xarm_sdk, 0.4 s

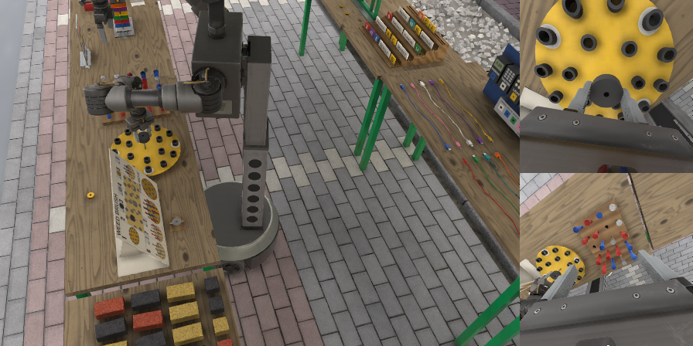R 566 -284 1217, 0 0 -100, 0 -100 0, 110. L 390 72 919, 0 0 -100, -77 -64 0, 51. Base. Camera -72 1506 2343, -3 -66 -75, -100 0 4
right.set_servo_cartesian([566.0, -283.6, 1216.8, 180.0, 0.0, 0.0])
right.set_gripper_position(850)
left.set_servo_cartesian([389.9, 72.0, 919.0, 180.0, -0.1, -50.1])
left.set_gripper_position(395)
base.move(0.0, 0.0, 0.0)

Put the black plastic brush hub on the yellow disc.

right.set_servo_cartesian([566.2, -283.3, 1216.7, 180.0, 0.0, 0.0])
left.set_servo_cartesian([389.9, 74.0, 912.9, 179.9, -0.2, -50.1])
left.set_gripper_position(294)
